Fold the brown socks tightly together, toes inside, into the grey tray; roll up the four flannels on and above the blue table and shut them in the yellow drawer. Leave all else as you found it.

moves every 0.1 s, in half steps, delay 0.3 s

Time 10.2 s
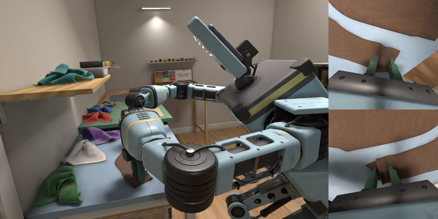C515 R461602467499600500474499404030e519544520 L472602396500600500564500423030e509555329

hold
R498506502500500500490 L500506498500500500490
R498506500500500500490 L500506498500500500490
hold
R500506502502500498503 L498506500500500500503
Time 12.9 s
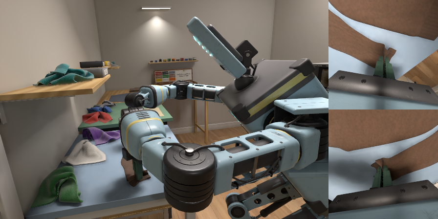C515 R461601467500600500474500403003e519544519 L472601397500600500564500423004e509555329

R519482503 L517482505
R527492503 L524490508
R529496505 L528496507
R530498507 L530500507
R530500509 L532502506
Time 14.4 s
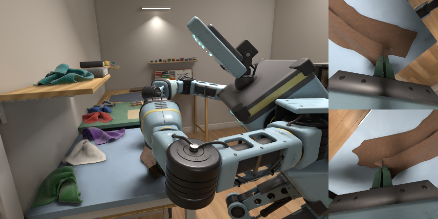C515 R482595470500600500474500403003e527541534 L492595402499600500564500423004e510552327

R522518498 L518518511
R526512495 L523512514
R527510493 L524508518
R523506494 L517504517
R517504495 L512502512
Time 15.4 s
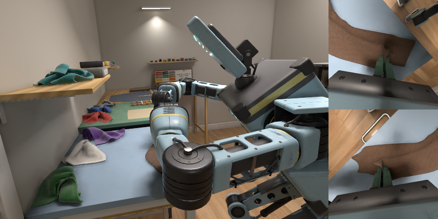C515 R492601469500600500474500404003e529542537 L501601407500600500564500423004e508555331

R500498500 L498496500
R500494500 L498492500
R500488502 L500486498
R500482502 L502480498
R502478502 L504478497
R504480501 L506482499
R510488500 L509488502
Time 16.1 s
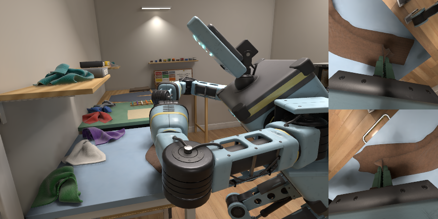C515 R492599469500600500474500404003e529541537 L501599407500600500564500423004e508554331

R516496499 L514494508
R520498498 L516498509
R520498496 L516500511
R520498496 L514500512
R520500496 L512500512
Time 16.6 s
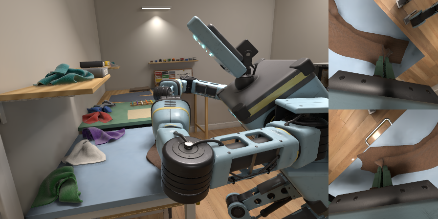C515 R495596469500600500474500403003e530540538 L503595408500600500564500423004e508552331

R513506493 L510506510
R507514493e497496494 L504512509
R501518494e497498496 L499518506
R499518496e498508498 L496520503e500504500
R498518498 L496516501
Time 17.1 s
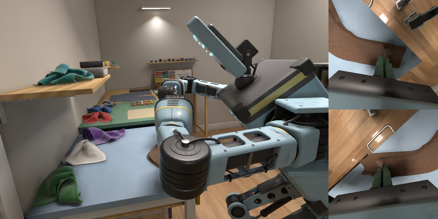C515 R499597468500600500474500403003e530539539 L506596411500600500564500423004e507553334

R498512498 L496510501
R500506498
hold
hold
L500502500
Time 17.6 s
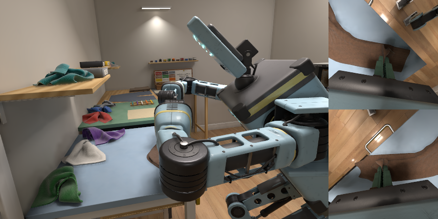C515 R499600467500600500474500404003e530541538 L506600411500600500564500423004e507554335

R500500502500500500510 L502502500500500500510
R501500504500500500505 L504502497500500500504
R501500508500500500514 L505500493500498500513
R503500514 L508500490
R505500515500500500517 L510500488500500500525
R505500513 L510500488
R505500513500500500512 L510500488500500500513
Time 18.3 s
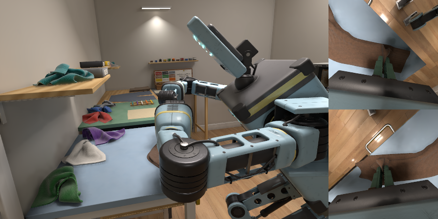C515 R499600468500600500474500404015e530541539 L506600410500600500564500424007e507554334

R503500514 L508500490
R503498514500500500508 L508498490500500500507
R505492515 L510492488
R505484515 L510484488
R505476513 L508476490
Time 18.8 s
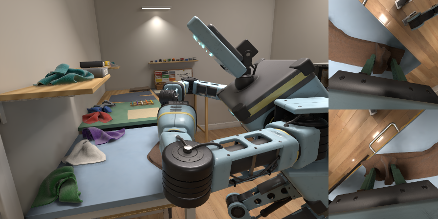C515 R500600472500600500474500404044e533542542 L509600407499600500564500424044e508554331

R502470510500500500503 L507470493500500498503
R501468508 L507468493
R503472507 L505472493
R501478506 L503478495
R500486502 L502486498
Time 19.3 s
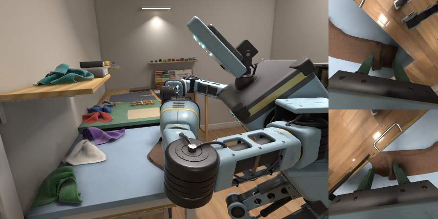C515 R501595475500600500474500404055e536540545 L511595405500600500565500424054e509552328

hold
hold
hold
R497500494500500500497 L496500503
R496502489500500500493e494492491 L493502507500500500495
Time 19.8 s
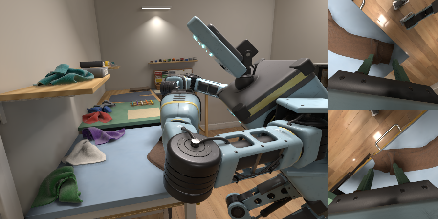C515 R502590476500600500474500404055e537538546 L512590404500600500565500424054e509549328

R492502481 L490504512
R492504477500500500493 L487504515500502500491
R491506475 L485506517
R492508477500500500491 L487510517500500502493
R492512479 L488512514
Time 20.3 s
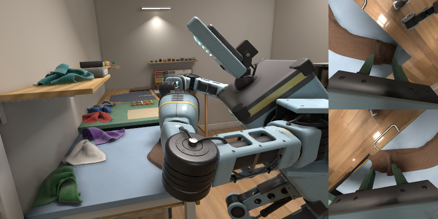C515 R500591473500600500474500404041e534537543 L510590406500600500564500423045e508550330

R493516485 L490516510
R496520491500498500500 L493520505
R499524496 L498524502
R500526500 L500526500e501508496
R500526500 L500526500
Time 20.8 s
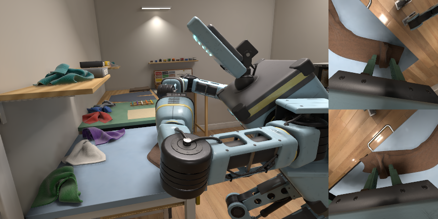C515 R499594468500600500474500403032e530538539 L507594409499600500564500423038e507552333

R500520500 L500520500
R500516500 L500514500
L500506500
R500502502500500500497 L500502500
L500500500500500500497
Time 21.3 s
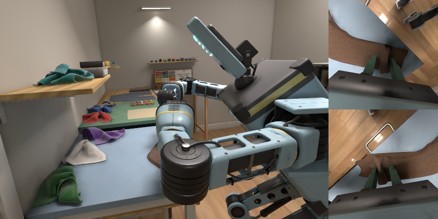C515 R499600468500600500474500403032e530541539 L507600409499600500564500423038e507554333

R500500500
L500500500
hold
hold
R500502500500500500503
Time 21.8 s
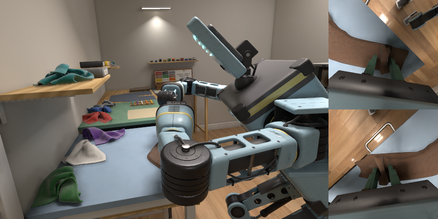C515 R499601468500600500474500403029e530542539 L507600409499600500564500423035e507555333

L500502500
R500502500 L500504500500500500503
R500504500500500500497 L500504500
L500504500
R500504500 L500504500
L500504500
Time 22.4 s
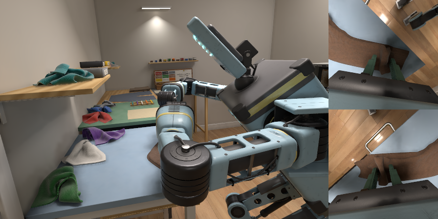C515 R499601468500600500474500403029e530542539 L507601409499600500564500423038e507555333

hold
R500504502500500500508 L502502498500500500505
R501504504 L503502495
R501502506500500500507 L503502495500500500507
R501502508 L503502495
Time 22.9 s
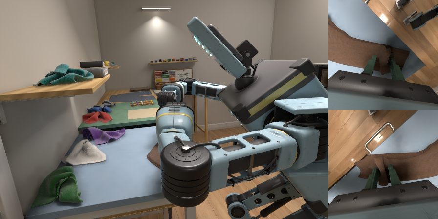C515 R499602468500600500474500403031e530542539 L507601409499600500564500423038e507555333

R501504508502500500506 L503502495500500498506
R501504508 L505502495
R501502508500500500506 L505502495500500500506
R501504508 L505502495
R501504508500500500506 L503502495500500500505
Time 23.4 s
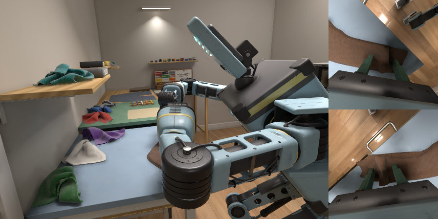C515 R499602470500600500474500403049e531542540 L508601408500600500564500423055e508555331

R501502508 L503502493
R501502508502500498506 L503502495500500500506
R503504507 L505502495
R503504506502500500506 L505502495500500500506
R501504508 L505502495
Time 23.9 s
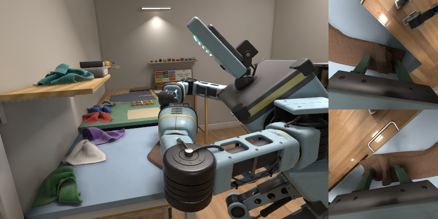C515 R499602471500600500474499403066e532543542 L509602407499600500564501423071e508556330

R501504506
L502502498
hold
hold
hold
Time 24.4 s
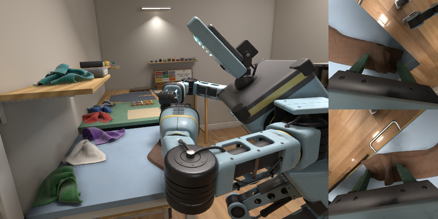C515 R500602473500600500474500403073e533543543 L510602405499600500564501423078e509556329

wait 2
R500506502
hold
R500504500502500500492
R500504498
R499504496502500500485
R499504494
R497506493502500498490
R497506493
R499504494500500500490
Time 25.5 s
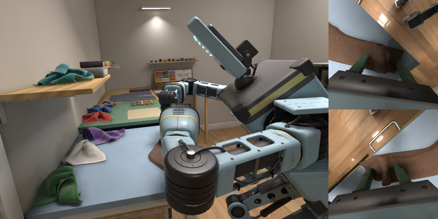C515 R500602472499600500474500403057e533543543 L510602405499600500564501423078e509556328

R499504492500500500490
R499506494502500500492
R499506492
R499506494502500500492
R499506492
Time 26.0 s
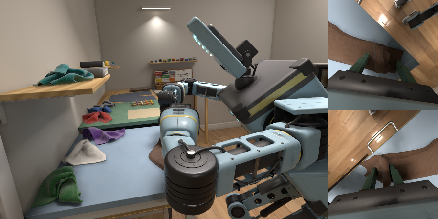C515 R499602470500600499475499403031e531543540 L510602405499600500564501423078e509556328

R497506494500500500490
R497506493
R499506494502502500496
R499506492
R497506493500500498500
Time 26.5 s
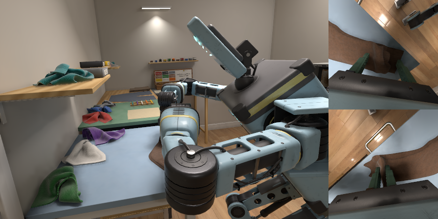C515 R499602468499600500475500403012e530543539 L510602405499600500564501423078e509556328

R497506493
R499506494
hold
hold
hold
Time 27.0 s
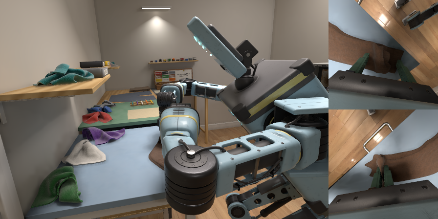C515 R498602466500600500474500403008e529543538 L510602405499600500564501423078e509556328

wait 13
R500498498502500500500 L500490500
R499490496506502499500 L500476500
R499482494508502499500 L498462498500502498500
R499474492511502496500 L497452493500504498500
R498472488513502495500 L493452483500506500500
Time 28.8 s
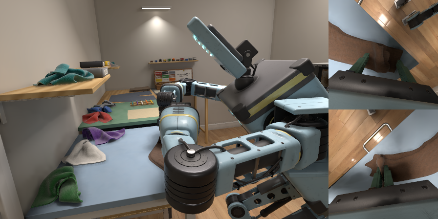C515 R498601465500600502474502404007e528542536 L510599405499600500564501423078e509554329

R496476489513502495500 L488458472500508500500
R495480487513500495500 L485464462500508500500
R495484487513500495500 L484468458500508498500
R495488485513500495500 L483474454498510498500e525476459
R495490485515500495500 L483478454498512500500e529468458
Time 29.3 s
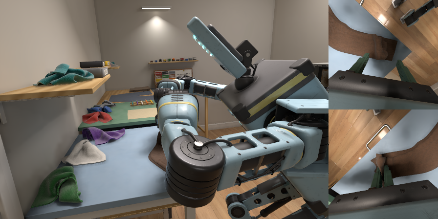C515 R497595463504599512472513405007e524538530 L508588401500600500560500420078e510550326

R495492485515500495500 L481482453500510500500e529476462
R495492483515500495500 L481484453500510500500e527492462
R494494481517500495500e488480449 L480486451500512500500
R494496481517500495500e490476445 L482490450500512500500
R494496481515500495495e492480449 L485494452500510500500
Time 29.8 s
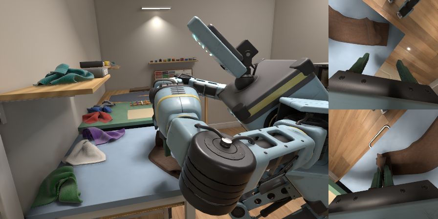C515 R496592459508596525474527407007e520535518 L504582388501600500552500415078e517544315

R492498481515500495500e492488449 L485498456498510500500
R493502483517500495500e493488444 L486500460498512500500
R494506481517500495500e495488440 L489500461500512500500
R496508478517500495500e499486439 L491502461500510500500
R494510479518500497500e500488435 L489502461500510500500
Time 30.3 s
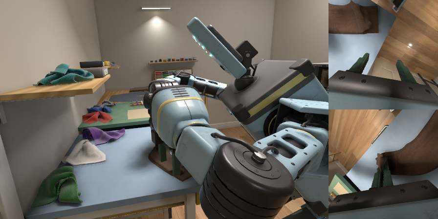C515 R494591454513591540475542413005e517530504 L499580375501600500542499409078e524545306

R492516479517498495500e502494435 L487500464500510500500
R492520477515498495500 L487500466500510500500
R492520479513500495500 L491500473500508500500
R495518485509500496500 L494500481500506500500
R499510492504500499500
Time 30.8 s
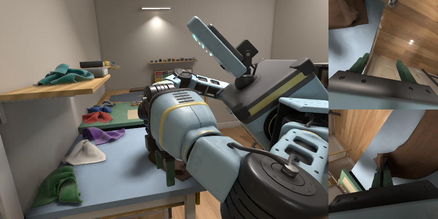C515 R492595447517581555478558421005e516528483 L496580364501600500532500405078e532547300

R500504498
hold
L500500500
R500500500502500500510
R500500498
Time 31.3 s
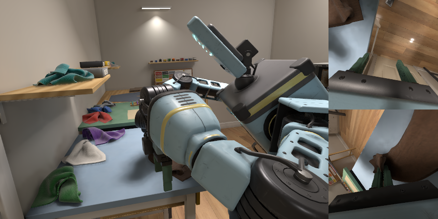C515 R492597445518579559479561424005e516531479 L495580362501600500530500404078e533547298

R499500496
R499500494
R496498491498500500507
R495488483494500501500
R494478477492500501503
